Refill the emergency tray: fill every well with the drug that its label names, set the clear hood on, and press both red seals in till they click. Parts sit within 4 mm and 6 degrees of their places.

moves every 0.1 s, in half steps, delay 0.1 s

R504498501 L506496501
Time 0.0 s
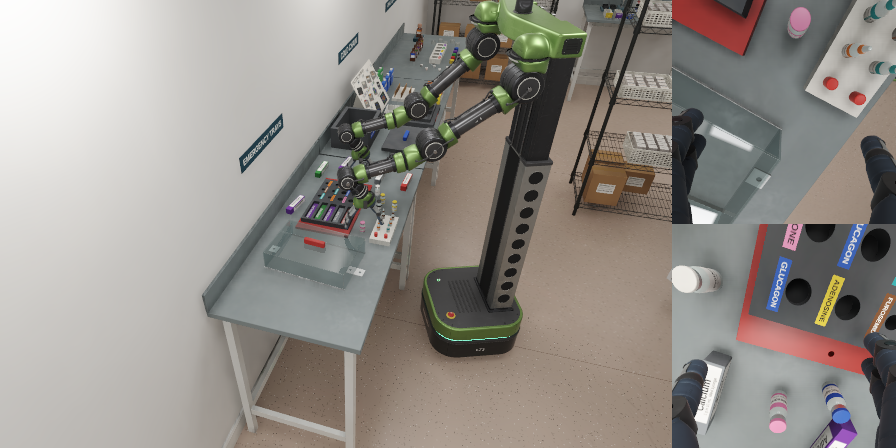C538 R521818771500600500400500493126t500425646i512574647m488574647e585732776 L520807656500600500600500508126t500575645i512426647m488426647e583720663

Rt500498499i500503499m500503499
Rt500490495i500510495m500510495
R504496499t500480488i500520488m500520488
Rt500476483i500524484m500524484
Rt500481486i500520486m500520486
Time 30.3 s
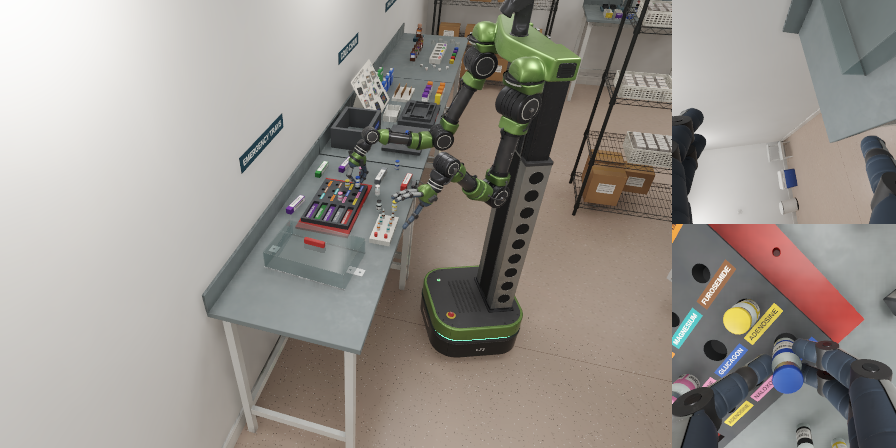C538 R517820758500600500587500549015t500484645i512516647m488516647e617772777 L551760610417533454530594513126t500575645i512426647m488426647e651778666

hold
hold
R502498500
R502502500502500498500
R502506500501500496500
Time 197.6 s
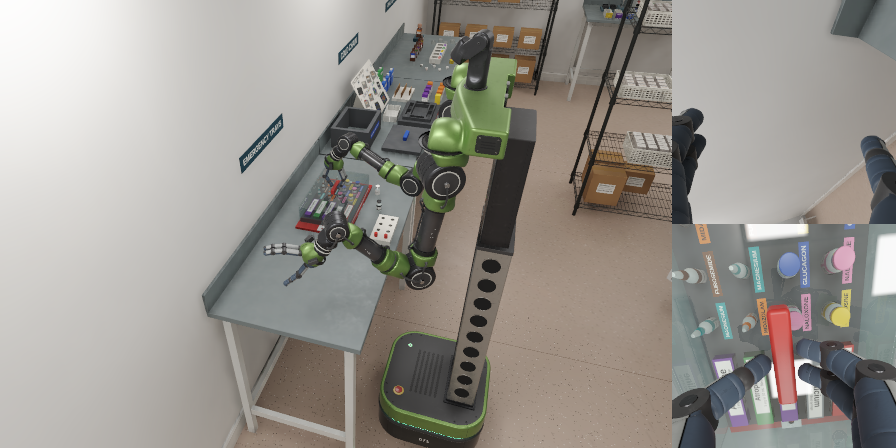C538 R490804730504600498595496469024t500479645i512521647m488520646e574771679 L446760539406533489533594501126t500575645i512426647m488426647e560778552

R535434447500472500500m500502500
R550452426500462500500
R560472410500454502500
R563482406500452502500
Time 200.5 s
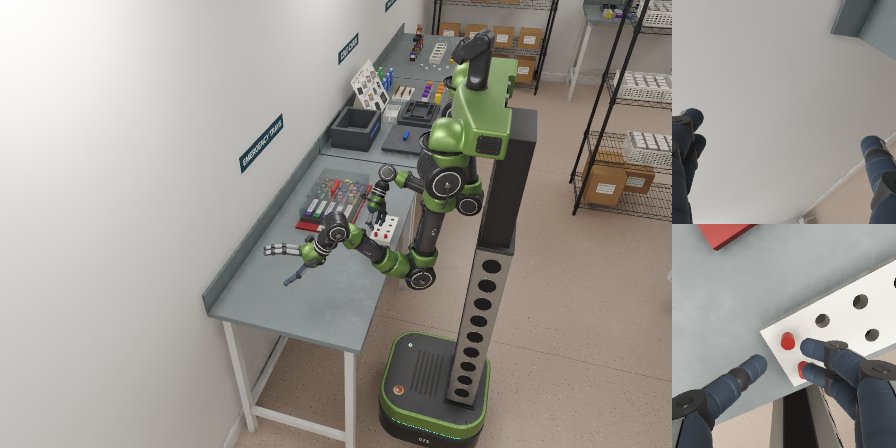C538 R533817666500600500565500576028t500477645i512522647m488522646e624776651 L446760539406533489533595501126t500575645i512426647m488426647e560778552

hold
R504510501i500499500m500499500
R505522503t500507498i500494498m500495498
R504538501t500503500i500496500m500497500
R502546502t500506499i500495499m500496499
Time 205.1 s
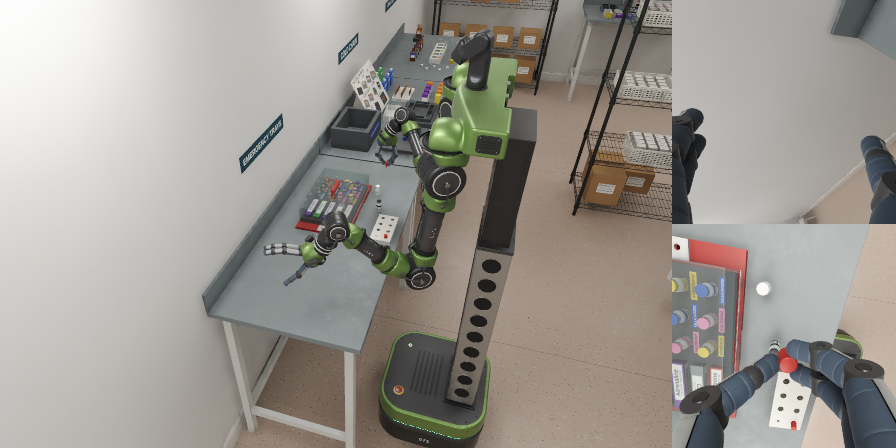C538 R546783746500600499600500491005t500489645i512511646m488511647e594775680 L446759539406533489533595501126t500575645i512426647m488426647e560778552

R412514603502516502500
R405518594502512502500
R397522587502508502500
R394528577
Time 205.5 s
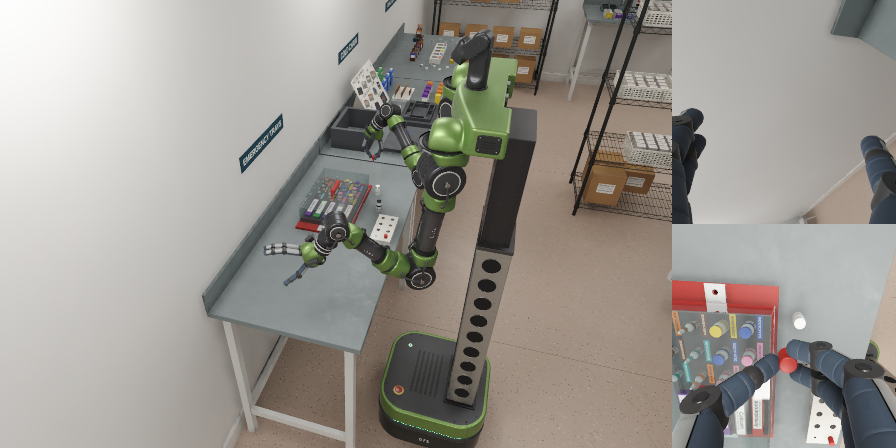C538 R531786763500600499598500482005t500489645i512511646m488511647e585770693 L446759539406533489533595501126t500575645i512426647m488426647e560778552

R388536570502502502500
R391548564
R394562555
R414582541
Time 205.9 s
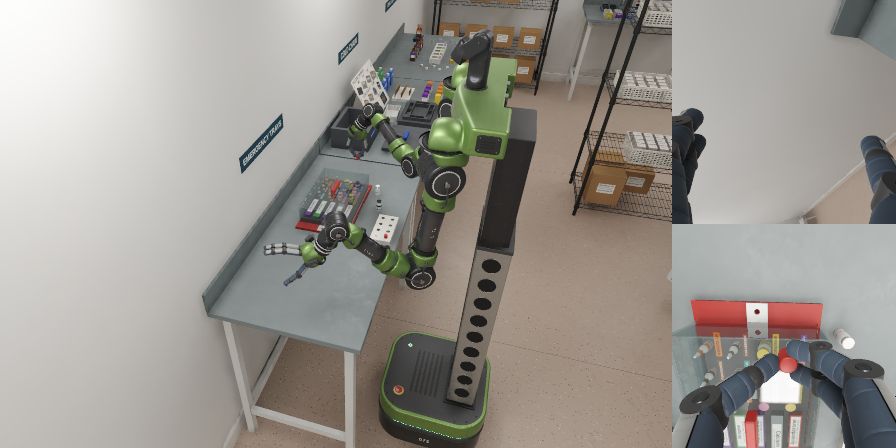C538 R512794775500600499598500481005t500489645i512511646m488511647e575762703 L446759539406533489533594501126t500575645i512426647m488426647e560778552

R443606524
R471620509
R490624500
R499610496
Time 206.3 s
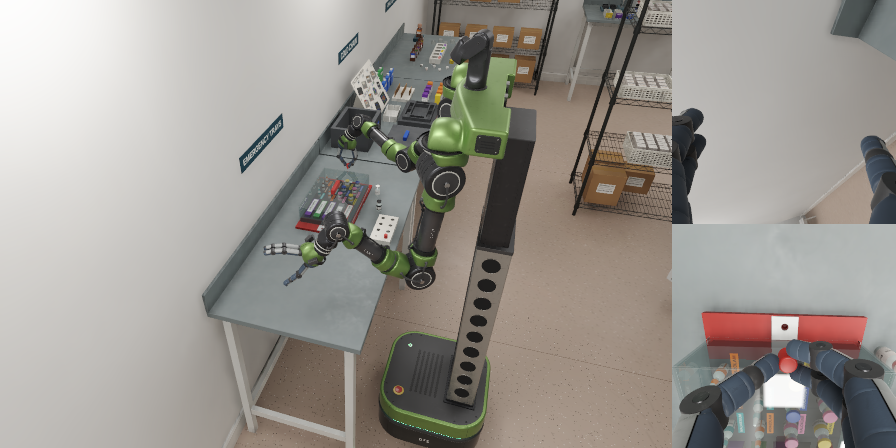C538 R505812779500600499598500481005t500489645i512511646m488511647e572759705 L446759539406533489533594501126t500575645i512426647m488426647e560778552

R501588496
R502558498
R502530498
hold
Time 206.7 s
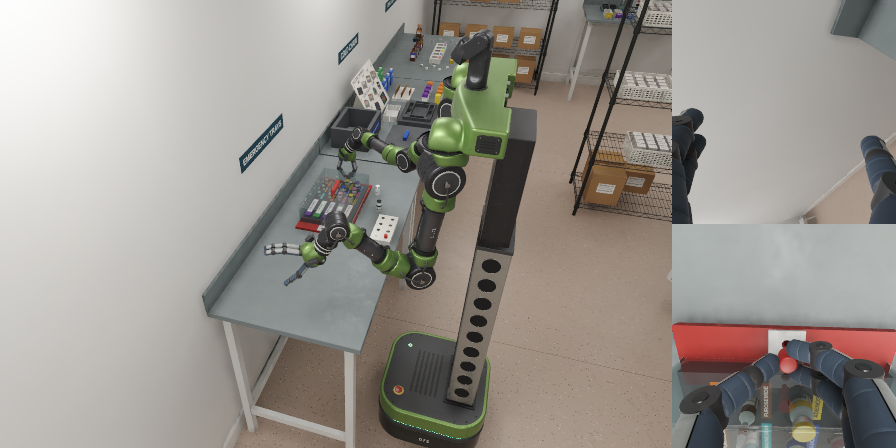C538 R505825778500600499598500481005t500489645i512511646m488511647e572759705 L446759539406533489533595501126t500575645i512426647m488426647e560778552

hold
hold
R502498498
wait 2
R499498496
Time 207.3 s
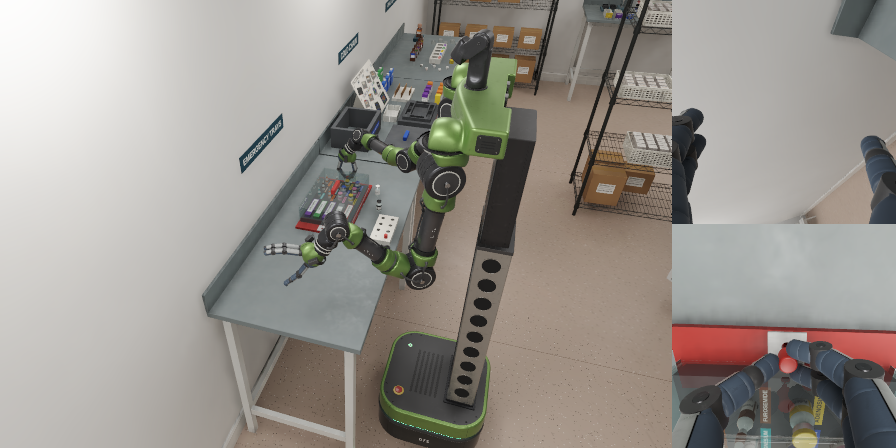C538 R505825778500600500598500481005t500489645i512511646m488511647e572760705 L446759539406533489533595501126t500575645i512426647m488426647e560778552

hold
hold
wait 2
R502500500497500494500
R502504502492500491500
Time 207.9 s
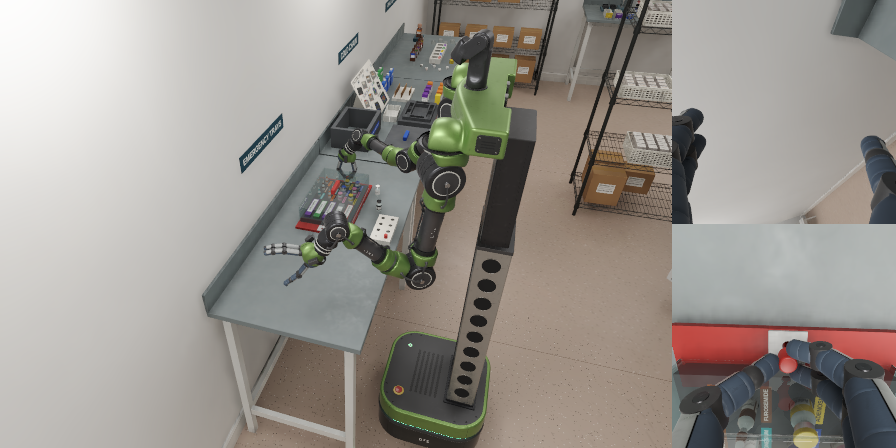C538 R505825778500600500598500481005t500489645i512511646m488511647e571759705 L446759539406533489533595501126t500575645i512426647m488426647e560778552

R502506502
R502510500
R502510498
R502510498
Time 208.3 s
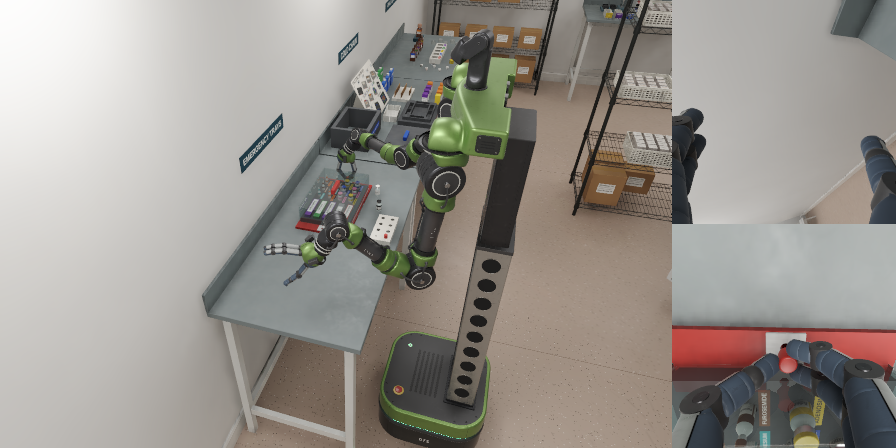C538 R505827778504600496598496481005t500489645i512511646m488511647e569757707 L446759539406533489533594501126t500575645i512426647m488426647e560778552

R502510498
R502512498
hold
hold
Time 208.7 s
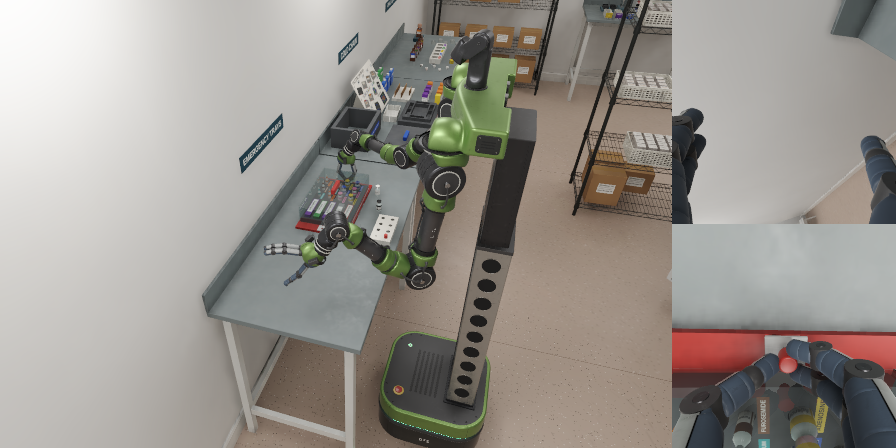C538 R505829778504600496598496481005t500489645i512511646m488511647e569756708 L446759539406533489533595501126t500575645i512426647m488426647e560778552

hold
hold
Rt500504499i500496499m500495499
Rt500499500i500499500m500499500
R502500498t500499500i500502500m500502500
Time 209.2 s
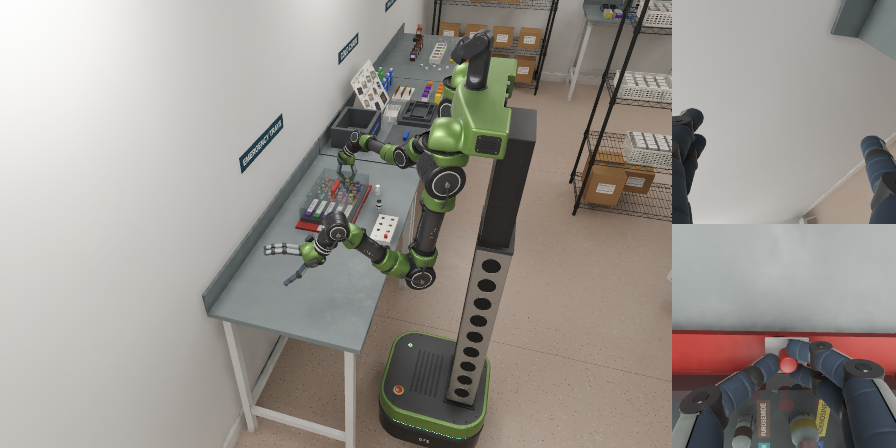C538 R505829778503600496598496481006t500488645i512511647m488512647e569756708 L446759539406533489533595501126t500575645i512426647m488426647e560778552

Rt500497500i500503500m500503500
Rt500497500i500504500m500504500
Rt500492500i500509500m500508500
hold
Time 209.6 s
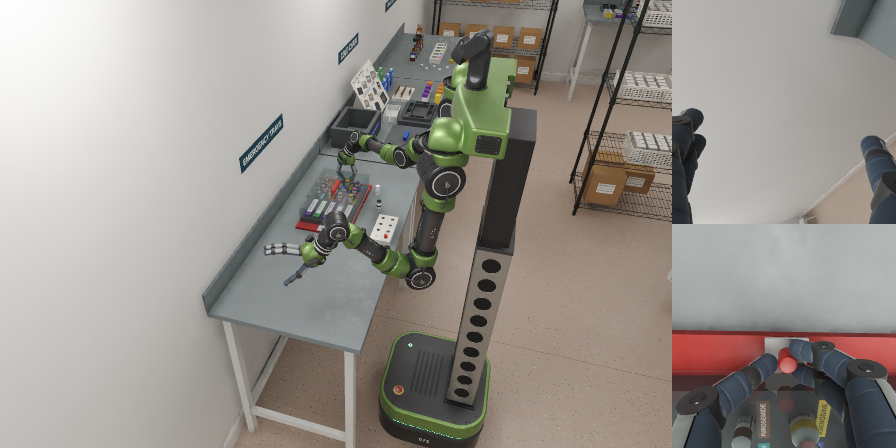C538 R505830778504600496598496481013t500485646i512514647m488515647e569756708 L446759539406533489533595501126t500575645i512426647m488426647e560778552

Ri500505500
hold
hold
Rm500500499
hold
